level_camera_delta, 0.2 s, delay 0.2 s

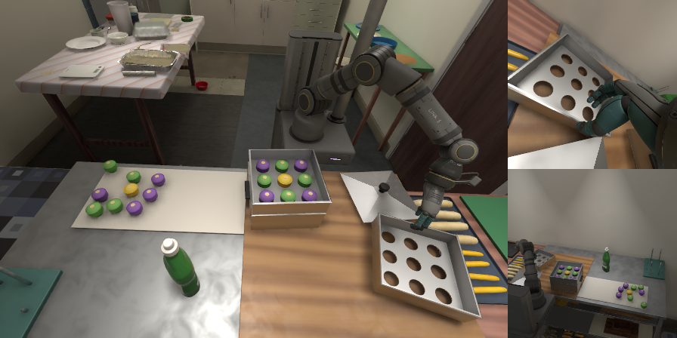R 502 573 356, 3 100 4, -54 4 -84, 38, tips 13 14 104, 20 65 105, 5 64 105. Base. Camera 1554, 3 73 68, 100 -4 0

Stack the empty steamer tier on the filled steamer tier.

R469493484506540495499t500500500i500500500m500500500
